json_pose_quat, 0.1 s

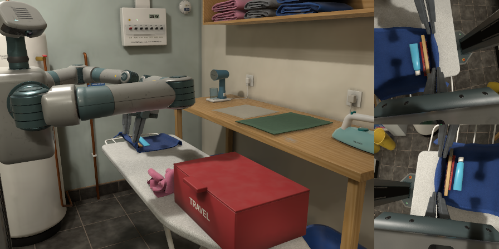R 472 92 935, -21 22 -95, 98 -1 -22, 4. L 473 233 935, -21 -26 -94, -98 0 22, 4. Base. Camera 38 -1261 1369, 44 86 -25, 89 -46 -2
{"right": {"position": [0.472, 0.092, 0.935], "rotation": [0.155, -0.709, -0.688, -0.002], "gripper": 0.004}, "left": {"position": [0.473, 0.233, 0.935], "rotation": [0.169, 0.708, -0.686, 0.016], "gripper": 0.004}, "base": [0.000, 0.000, 0.000]}

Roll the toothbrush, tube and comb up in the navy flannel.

{"right": {"position": [0.487, 0.092, 0.938], "rotation": [0.189, -0.708, -0.680, 0.033], "gripper": 0.006}, "left": {"position": [0.487, 0.232, 0.938], "rotation": [0.203, 0.708, -0.676, -0.021], "gripper": 0.000}}
